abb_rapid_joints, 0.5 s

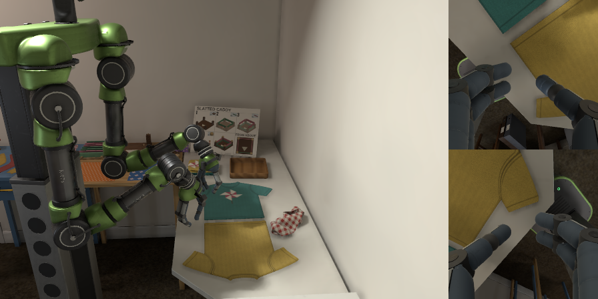R joints -32 -9 127 12 -79 164, 381 -8 191, 0 0 -100, -64 -77 0, 27, tips 0 -23 145, 12 22 146, -12 22 146. L joints 8 -13 130 24 -85 145, 415 225 187, 0 0 -100, 85 -53 -1, 27, tips 0 23 146, 12 -21 147, -12 -21 147. Torso joints 703. Base. Camera 594 -1108 914, -8 92 -38, 100 9 0
T_ROB_R: MoveAbsJ [-31.9,-9.0,126.7,11.6,-79.2,163.7], vmax, fine, tool0;
T_ROB_R: g_MoveTo 27.2;
T_ROB_R: Set_thumb [0.0,-22.6,145.3];
T_ROB_R: Set_index [11.5,21.7,146.2];
T_ROB_R: Set_middle [-11.5,21.7,146.2];
T_ROB_L: MoveAbsJ [8.3,-12.6,129.5,24.3,-84.9,144.7], vmax, fine, tool0;
T_ROB_L: g_MoveTo 27.4;
T_ROB_L: Set_thumb [0.0,23.1,145.7];
T_ROB_L: Set_index [11.5,-21.4,146.5];
T_ROB_L: Set_middle [-11.5,-21.4,146.5];
Set_torso [702.7];
Set_base [0.0,0.0,0.0];

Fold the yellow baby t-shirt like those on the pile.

T_ROB_R: MoveAbsJ [-32.0,-9.2,126.4,11.6,-78.7,163.7], vmax, fine, tool0;
T_ROB_R: g_MoveTo 27.7;
T_ROB_R: Set_thumb [0.0,-22.9,145.4];
T_ROB_R: Set_index [11.5,22.0,146.3];
T_ROB_R: Set_middle [-11.5,22.0,146.3];
T_ROB_L: MoveAbsJ [8.2,-12.8,129.2,24.3,-84.5,144.6], vmax, fine, tool0;
T_ROB_L: g_MoveTo 27.6;
T_ROB_L: Set_thumb [0.0,23.0,145.1];
T_ROB_L: Set_index [11.5,-21.7,146.6];
T_ROB_L: Set_middle [-11.5,-21.7,146.6];
Set_torso [650.3];
